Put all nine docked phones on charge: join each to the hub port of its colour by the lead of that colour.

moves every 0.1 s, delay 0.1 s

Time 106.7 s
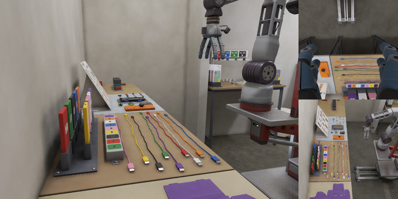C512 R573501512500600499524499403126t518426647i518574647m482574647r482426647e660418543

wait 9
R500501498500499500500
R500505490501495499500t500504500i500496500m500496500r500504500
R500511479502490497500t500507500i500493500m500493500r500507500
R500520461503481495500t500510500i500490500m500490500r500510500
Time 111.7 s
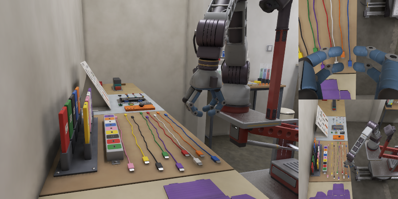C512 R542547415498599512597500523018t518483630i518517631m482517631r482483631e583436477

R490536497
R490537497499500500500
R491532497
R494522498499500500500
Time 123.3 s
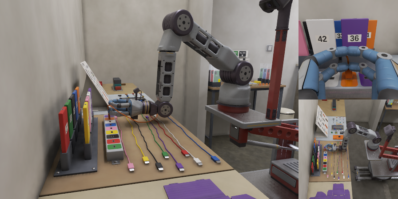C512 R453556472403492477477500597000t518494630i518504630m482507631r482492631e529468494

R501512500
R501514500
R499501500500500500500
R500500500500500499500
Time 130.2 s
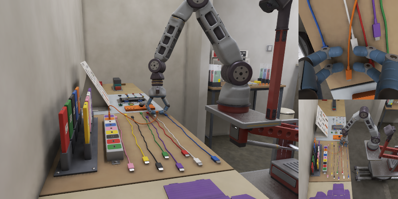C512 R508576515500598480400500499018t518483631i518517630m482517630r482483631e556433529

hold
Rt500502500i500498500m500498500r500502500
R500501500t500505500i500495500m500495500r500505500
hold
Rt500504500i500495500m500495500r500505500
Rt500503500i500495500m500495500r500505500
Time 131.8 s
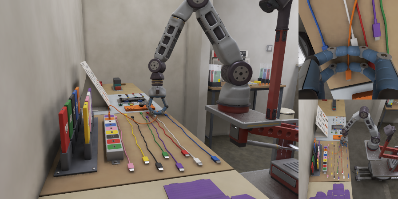C512 R508576515500598480400500499000t518494633i518505632m482509631r482491631e556433529

Rt500510492i500485490m500487493r500513493
Rt500512491i500483488m500486491r500515491
Rt500510493i500485490m500488493r500512493
Rt500507495i500489493m500492495r500508495
Rt500505497i500492496m500495498r500505498
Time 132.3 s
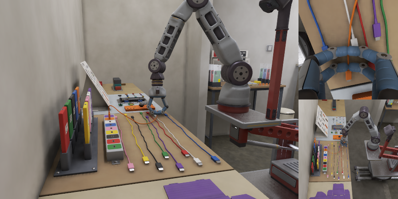C512 R508576515500598480400500499000t518495631i518505631m482507630r482493630e555434529

R500498500
R500490498500499502500
R500479496500500505500r500505497
R497461491501504512500
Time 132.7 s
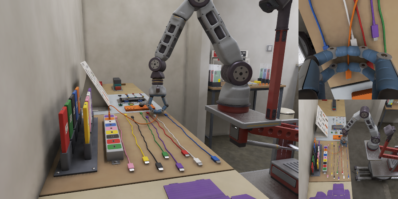C512 R508572514497598480400496499000t518494632i518505632m482508631r482492631e560431529

R492447486502509519500
R487444484501514523500
R481448484499518525500
R473450482494522527500
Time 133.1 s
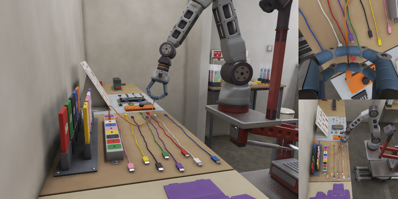C512 R502549508463592485408465517000t518494632i518505632m482508631r482492631e586420526

R466451481489524528500
R465459484487522525500
R467466485486518521500
R468471485486516518500
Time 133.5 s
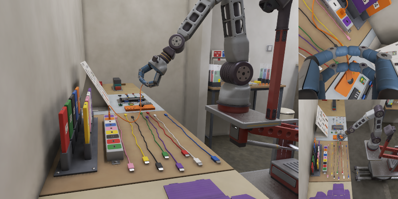C512 R486530501429569488436443552000t518494632i518505632m482508631r482492631e594419525

R462472484483516519500
R452471482479517522500
R445473481475517524500
R441476481473516524500
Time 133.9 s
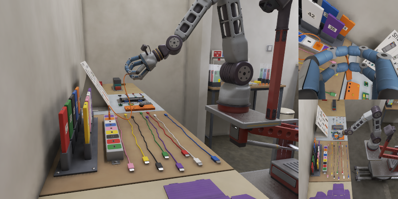C512 R469519495412546491465447577000t518494632i518505632m482508631r482492630e588420522

R438482482473513524500
R435487483474511523500
R434495483475508522500
R433503483477506522500
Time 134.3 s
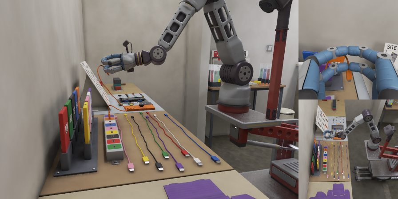C512 R439510486400508499497481598000t518494632i518505632m482508631r482492630e559434510

R440512485482504518500
R451518489489502513500
R467518493495501507500
R481517497
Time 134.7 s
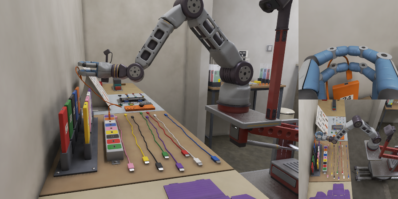C512 R418515481401489503503500600000t518494632i518505632m482508631r482492630e539452502

R492509499
R497505500500500500500
hold
hold
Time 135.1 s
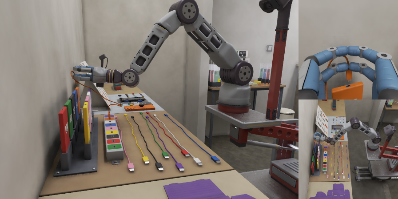C512 R416518481401488503503500600000t518494632i518505632m482508631r482492630e536455501

R501501500
R504504499499500504500
R507506497498500508500
R505507498499500506500
R502504499
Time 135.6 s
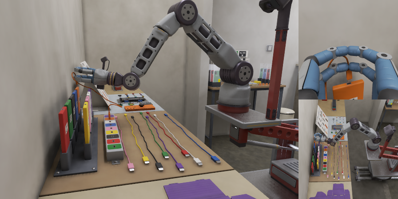C512 R418519480402482503503502600000t518494632i518505632m482508631r482492630e534458500

R499503500
R498503500
R499503501
R499503500
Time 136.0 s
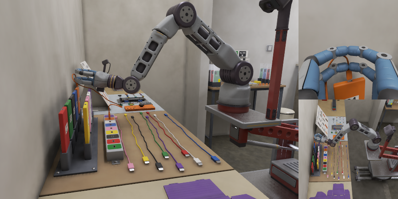C512 R417521480402481504503502600000t518494632i518505632m482508631r482492630e533459499

R499503500
R500504500
hold
Rm500495497
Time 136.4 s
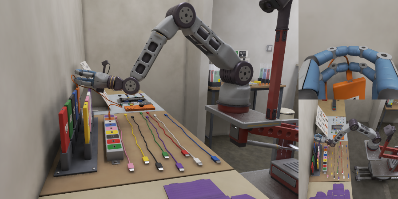C512 R417521480402480504503502600000t518494632i518505632m482507631r482492631e533460499

R500502500t500506496i500491495m500494496r500506496
Rt500507496i500490494m500493496r500507496
Rt500507495i500489493m500492495r500508495
R500501500t500508495
R501500501t500508494i500488492m500491494r500509494
R501501501t500509494i500487492m500490494r500510494
